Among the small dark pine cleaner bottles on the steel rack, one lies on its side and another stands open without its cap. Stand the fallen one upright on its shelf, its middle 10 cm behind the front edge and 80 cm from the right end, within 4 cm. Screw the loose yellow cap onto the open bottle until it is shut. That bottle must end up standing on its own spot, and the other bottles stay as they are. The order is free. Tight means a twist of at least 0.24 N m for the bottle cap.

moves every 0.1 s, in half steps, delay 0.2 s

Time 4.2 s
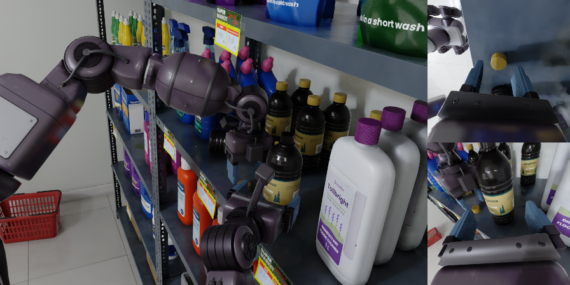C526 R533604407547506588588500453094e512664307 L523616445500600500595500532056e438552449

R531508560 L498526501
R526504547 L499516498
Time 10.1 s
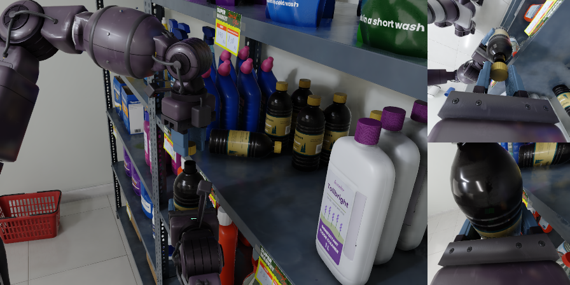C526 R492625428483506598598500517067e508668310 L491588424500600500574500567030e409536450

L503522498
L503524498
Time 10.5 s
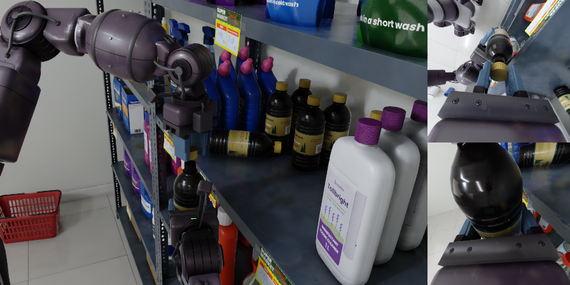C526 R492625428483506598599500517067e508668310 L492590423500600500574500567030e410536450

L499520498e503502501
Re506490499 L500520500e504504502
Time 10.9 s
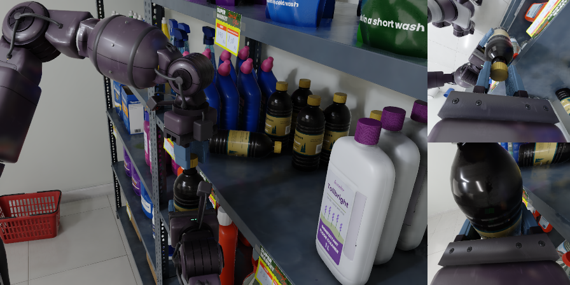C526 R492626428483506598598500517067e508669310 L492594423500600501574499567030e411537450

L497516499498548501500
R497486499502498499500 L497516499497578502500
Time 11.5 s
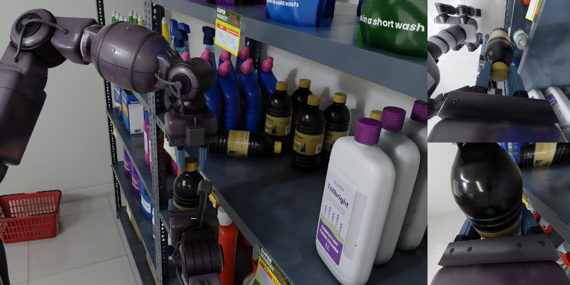C526 R492625428483506598598501517067e509667309 L492597423500600500598500520031e412541455

L501504497499612498500
L503506501499610498500
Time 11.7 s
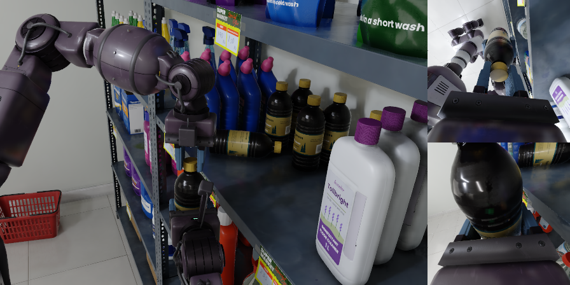C526 R492625428482506598598501518067e509667309 L492597423500600500598500480030e413544457

L502506499497610499500e509524518
L501506497497612499500
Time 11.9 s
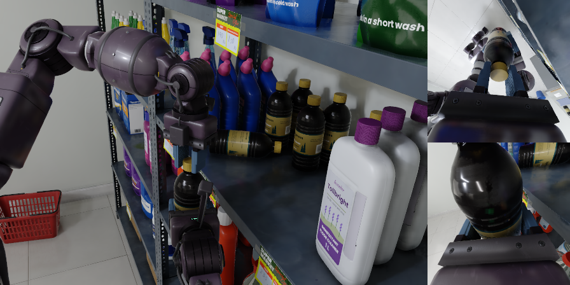C526 R492625428482505598598501517067e509667309 L492597423500600500587500451030e414547460

L501506497499612498500
L502506499497610499500
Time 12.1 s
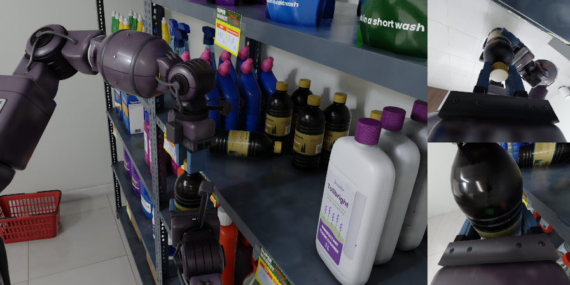C526 R492625428483505598598501517067e509667309 L492597423499600500552501415030e415549462

L502506499497610499500e508524514
L503506498497612499500
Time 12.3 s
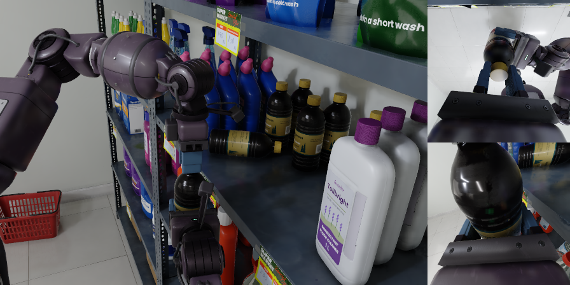C526 R492625428483505598598501517067e509668309 L492597423500600501513501401030e416552464

L501504495497612499500
L502506496497612499500e508524514
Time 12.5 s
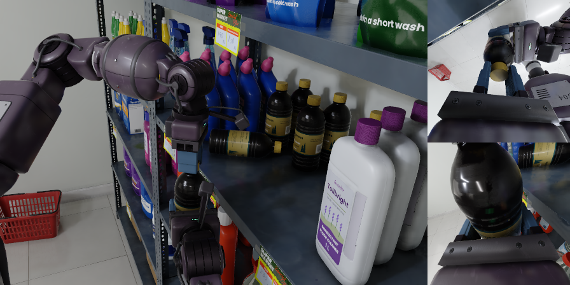C526 R492625428483505598598501517067e509668309 L492597424500600501473501404030e416554465

L502508499497612499500
L501506497497610499500
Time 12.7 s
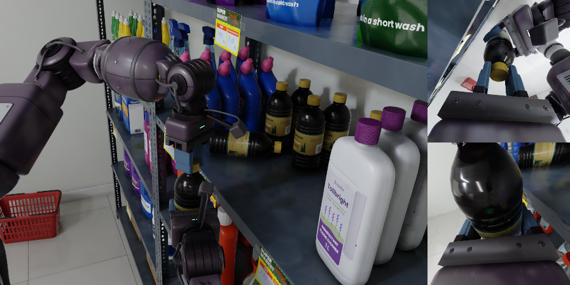C526 R492625428483504598598501517067e509668309 L492597423500600501437501423030e417557467

L500506496497610499500e509522511
L501506497498612501500
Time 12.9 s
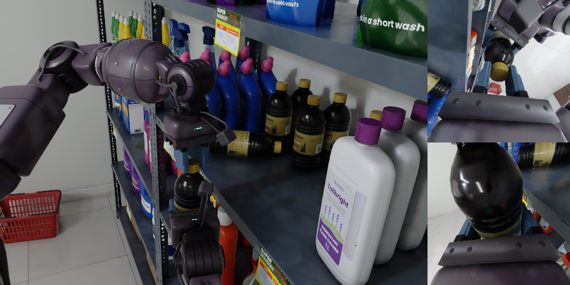C526 R492625428482504598598501517067e509668309 L492597424500600501416501446030e418559468

L501506497498612501500
L501506497498612501500e511524510
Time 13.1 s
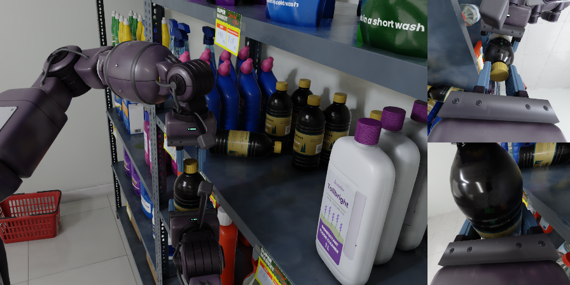C526 R492625428482504598598501518067e509668309 L492597424500600501401500483030e419562469

L501506497497608499500
L500506496497588499500
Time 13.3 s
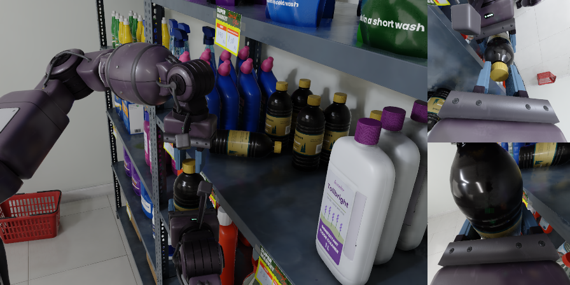C526 R492625428482505598598500518067e509668309 L492597423500600501406500534030e420564470

L500506496498566501500
L501506497498548501500e504508502
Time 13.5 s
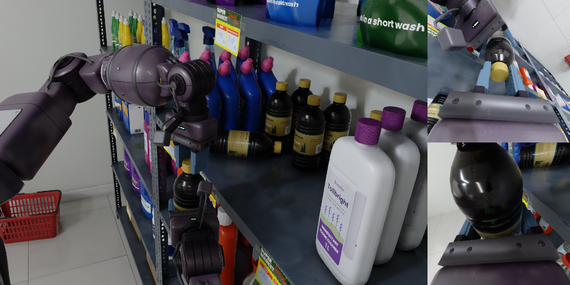C526 R492625428482505598598500518067e509667309 L492597424500600500427500568030e421566471

L501506497497536499500
L498504497497522499500
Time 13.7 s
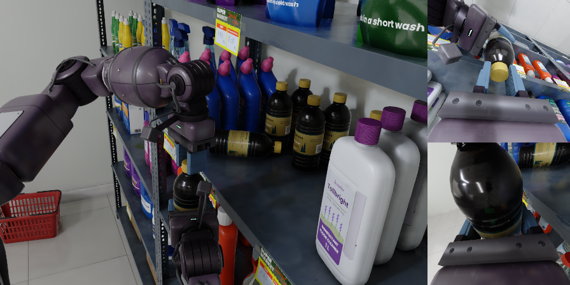C526 R492625428483505598599499517067e509668309 L492597423500600501441500581030e422568471

hold
hold
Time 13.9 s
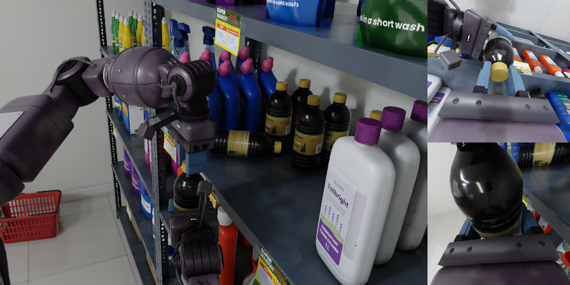C526 R492625428483505598599500517067e509668309 L492597423500600501454499589030e422568471

L501506497500502500521
hold
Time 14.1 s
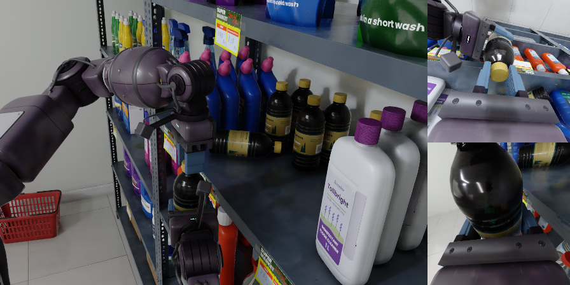C526 R492625428484505599599499516067e509668309 L492597423500600500459500591030e422568471

L499506498497504499500
L499506498
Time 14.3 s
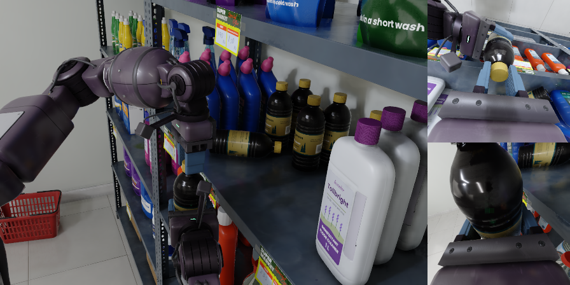C526 R492625428484505599599499517067e509668309 L492597423500600501458499591030e422568471

hold
L500498500500500500500
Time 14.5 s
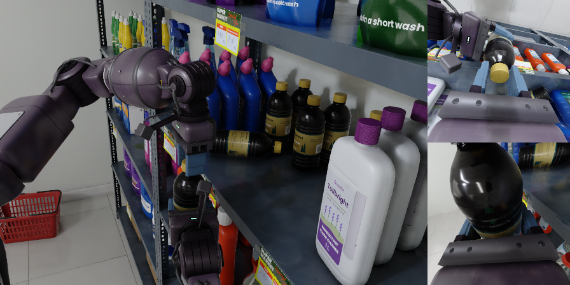C526 R492624428482505598598500518067e509667310 L492598423500600501459499591045e423569471

L499496498
L499490498
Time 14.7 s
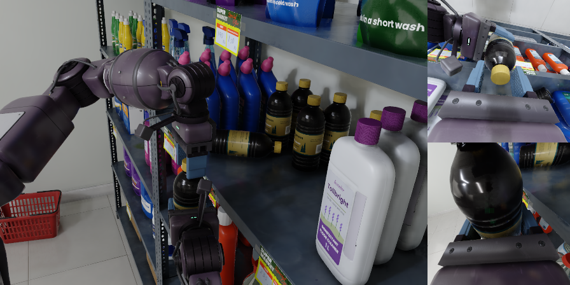C526 R492624428482506598598500518067e509667310 L492598423500600500460500592051e422569472

L500480500
L499466503500494500500
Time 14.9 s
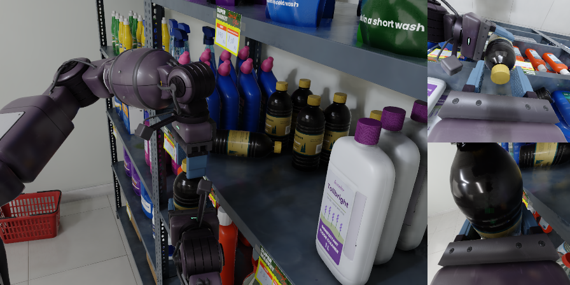C526 R492625428482506598598500518067e509667310 L492598423500600500460500592051e422569472

L494456506500486500505
L485456514500466500500
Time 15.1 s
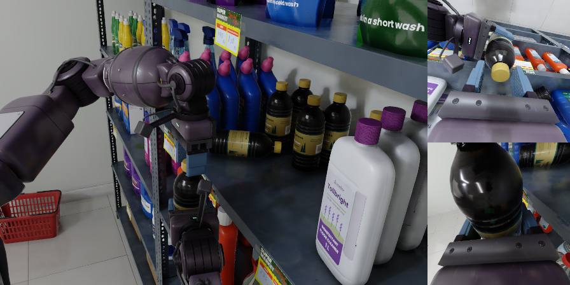C526 R492625428482506598598500518067e509667310 L492597423500600500460500592051e422568471

L478460525502444499511e468476501
R502492499500504500500 L470470536502424499500e455478506
